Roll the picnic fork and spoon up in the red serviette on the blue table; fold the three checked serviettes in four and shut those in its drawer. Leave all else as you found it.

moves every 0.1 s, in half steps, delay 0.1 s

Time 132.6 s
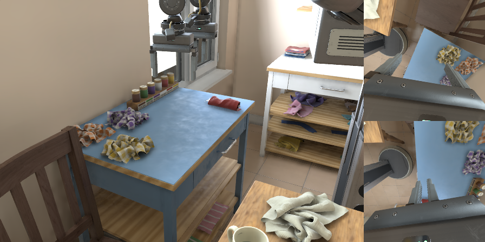C525 R514570526500600500404500528015e549476572 L493570476500600500404500527110e516473426

R502500498 B500500578
B500500581
B500500582
B500500581
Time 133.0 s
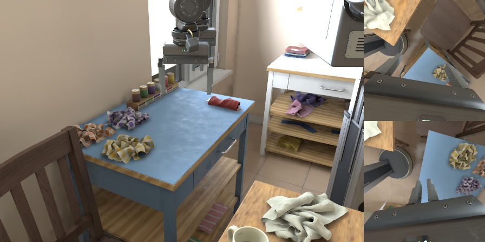C525 R511570497500600500400500504015e535476550 L503571443500600500400500504110e537473399

B500500582
B500500580
B500500577
B500500572
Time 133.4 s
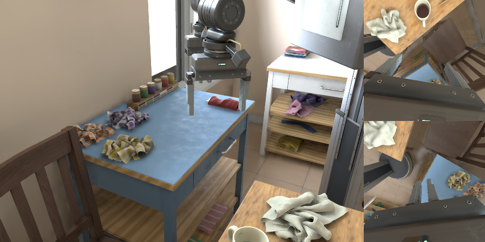C525 R516570466500600500402500480015e526476523 L521570412500600500402500479110e565473378

B500500566
B500500561
B500500555
B500500548
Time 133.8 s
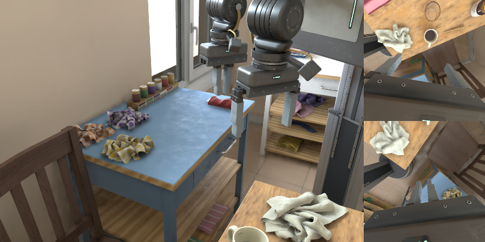C525 R525570443500600500408500460015e523476501 L541570391500600500408500460110e591473366

R498500502 B500500539
L498500502 B500500531
B500500522
R499500504 L497498505 B500500513
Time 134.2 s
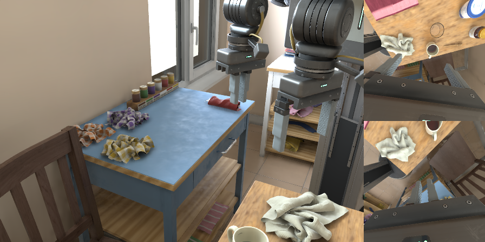C525 R533570430500600500413500450015e524476487 L554570380500600500414500450110e608473362

hold
B501500500
L498500500 B504500499
B506500499
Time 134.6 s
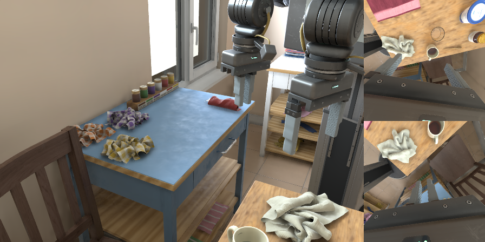C525 R535570427500600500415500447015e524476484 L558570378500600500415500447110e611473361

R498500498 B507500500
B509500500
B510500500
B510500500
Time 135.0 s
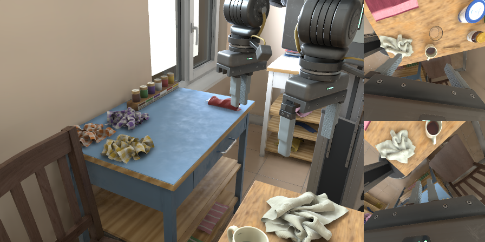C525 R532570426500600500415500447015e521476483 L555570376500600500415500447110e608473360

B509500500
B508500500
B507500500
B506500500
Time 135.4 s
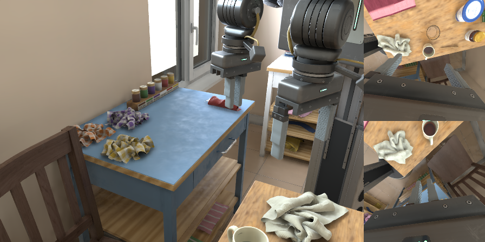C525 R528570424500600500415500447015e518476481 L551570374500600500415500447110e604473358

hold
hold
hold
hold
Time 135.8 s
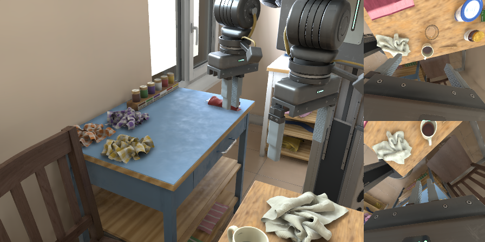C525 R527570423500600500415500447015e517476480 L550571373500600500415500447110e603473357

hold
hold
hold
hold
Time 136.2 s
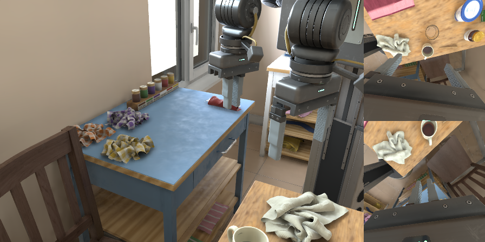C525 R527570423500600500415500447015e517476480 L550570374500600500415500447110e603473357

hold
hold
hold
hold
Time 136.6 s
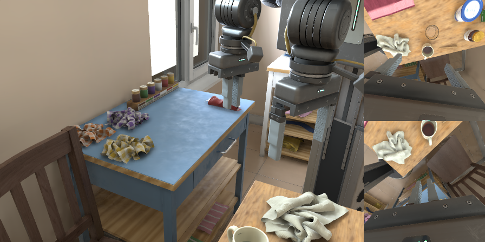C525 R527570423500600500415500447015e517476480 L550570374500600500415500447110e603473357

hold
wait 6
R500502500 L500502500
R500512500e500512500 L500512500e500512500
R500524500e500524500 L500524500e500524500
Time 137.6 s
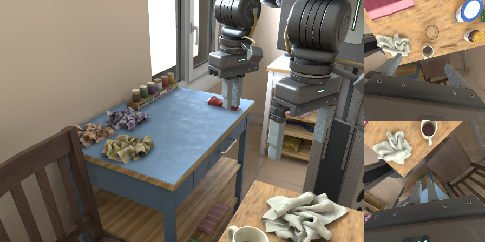C525 R527570423500600500415500447015e517476480 L550571374500600500415500447110e603473357

R500534500e500534500 L500534500e500534500
R500542500e500542500 L500542500e500542500
R500552500e498550498 L500552500e498550498
R500552502e498550498 L500552502e498548498
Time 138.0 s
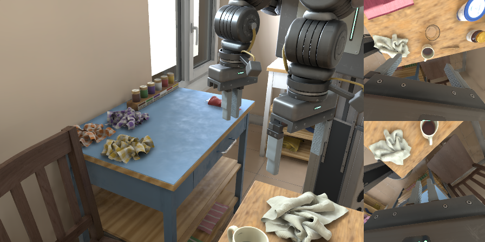C525 R527579423500600500415500447015e517483480 L550579374500600500415500447110e603480357

R500544500e500544500 L500544500e500542500
R500540500e500542500 L500540500e500542500
R500540500e500540500 L500540502e500542500
R500540502e500540500 L500538502e500540500
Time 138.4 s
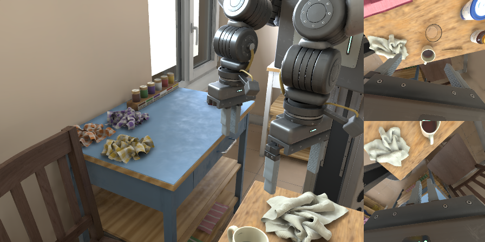C525 R527588423500600500415500447015e516493479 L550588374500600500415500447110e603490357

R500540500e500540500 L500540500e500540500
R500538500e500538500 L500538500e502540500
R500540500e500540500 L500540500e500540500
R500538500e500538500 L500536500e500538500
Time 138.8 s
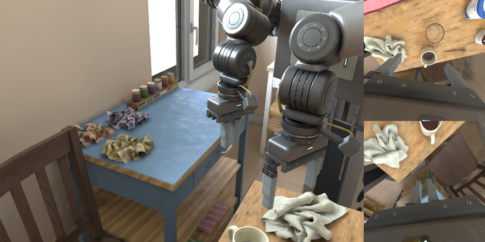C525 R527598423500600500415500447015e516502479 L550598374500600500415500447110e603499357

R500536500e500536500 L500536500e502536500
R500536502e500536502 L500536500e502536500
R500538502e500540500 L500538502e500540500
R500540500e500542500 L500540502e500542500
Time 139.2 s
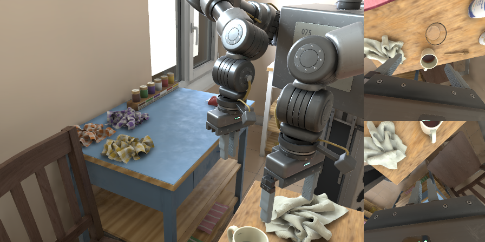C525 R527606423500600500415500447015e516510479 L550606374500600500415500447110e603507357

R500540500e500540500 L500540500e500540500
R500538500e500540500 L500540500e500538500
R500536500e500538500 L500536500e502536500
R500528500e502532502 L500528500e504532501
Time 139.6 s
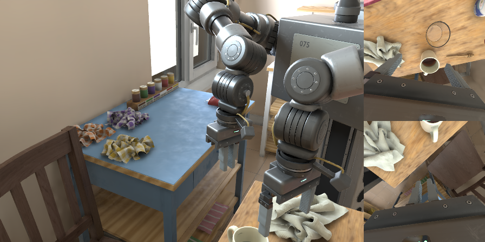C525 R527614423500600500415500447015e516519479 L550614374500600500415500447110e603516357

R500518502e502520502 L500516500e504522501
Le502508502
hold
hold
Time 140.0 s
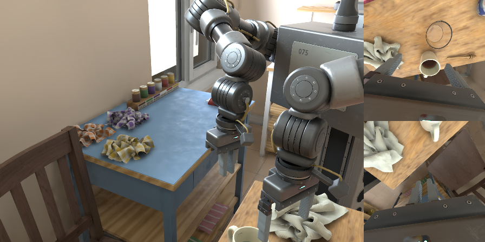C525 R527618423500600500415500447015e517524480 L550618374500600500415500447110e603520357

hold
L500502500
B500500496
B500500488
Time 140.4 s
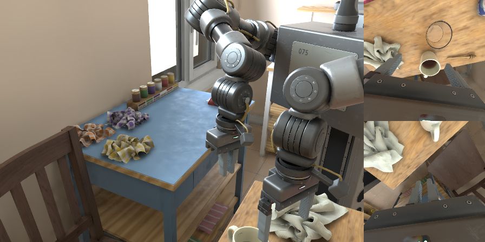C525 R527618423500600500415500447015e517524480 L550618374500600500415500447110e603520357

R500500500 B500500477
R498500502 B500500465
L497500505 B500500455
B500500447
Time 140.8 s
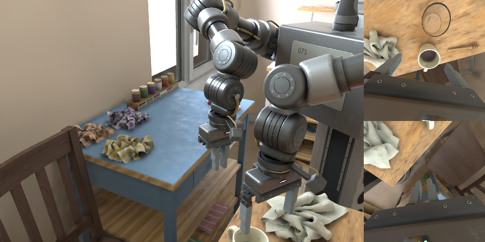C525 R522618431500600500411500454015e516524487 L541618380500600500411500454110e594520359

R498500502 B500500440
B500500432
B500500427
R500500502 L498500502 B500500423
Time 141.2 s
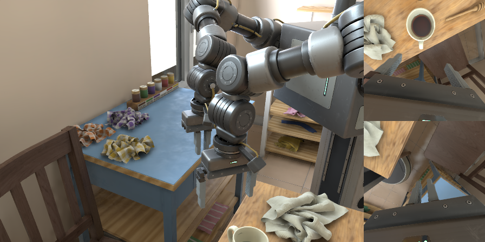C525 R511618453500600500404500472015e516524507 L520618399500600500404500472110e570520367

B500500422
B500500421
B500500421
B500500423
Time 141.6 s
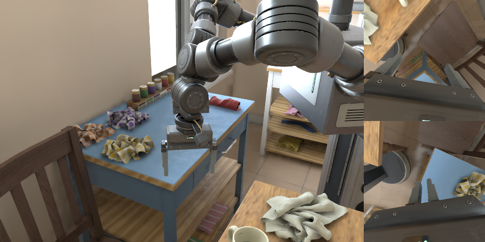C525 R505618482500600500400500495015e522524533 L500618428500600500400500495110e542520385

B500500428
B500500435
B500500442
L502500498 B500500450
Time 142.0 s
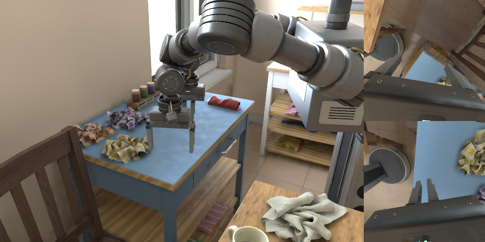C525 R505618508500600500401500516015e533524556 L489618457500600500401500516110e520520406

B500500459
L502500498 B500500469
R500500498 B500500480
L499500496 B500500490
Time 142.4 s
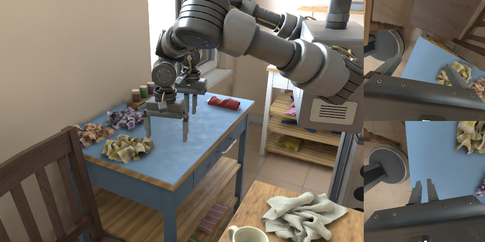C525 R507618522500600500404500528015e541524568 L486618473500600500404500527110e509520421

R501500496 L499500494
B500500499
B500500498
B500500495
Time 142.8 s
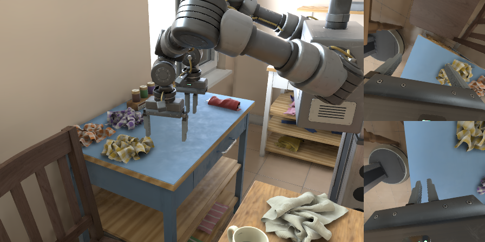C525 R507618523500600500404500529015e543524569 L485618473500600500404500528110e508520423

B500500493
B500500491
B500500491
B500500490
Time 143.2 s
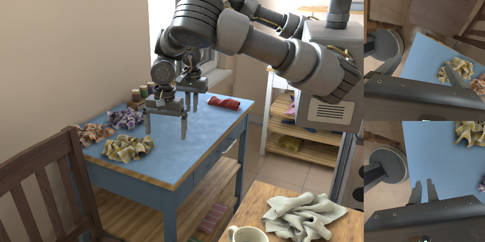C525 R508618526500600500405500531015e544524571 L485618477500600500405500530110e507520425

B500500488
B500500487
B500500486
B500500485
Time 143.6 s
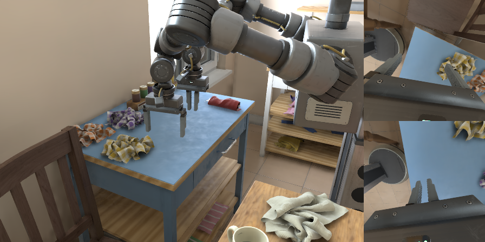C525 R509618530500600500406500534015e547524573 L484618482500600500406500534110e504520429

B500500484
B500500484
B500500483
B500500483
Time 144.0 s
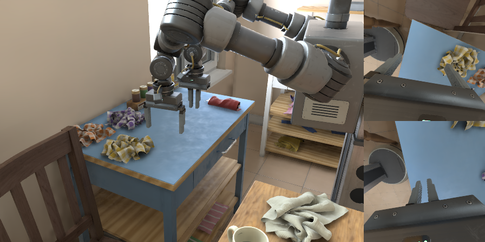C525 R511618535500600500408500538015e550524577 L484618488500600500407500538110e501520435

B500500483
B500500482
B500500482
B500500482
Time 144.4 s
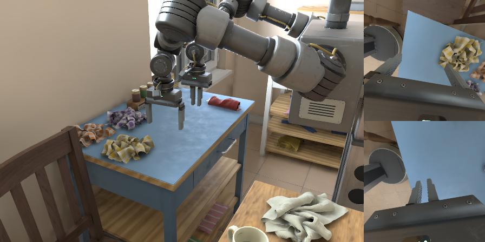C525 R513618542500600500410500544015e555524581 L484618497500600500410500543110e498520442

B500500483
B500500483
B500500484
B500500484
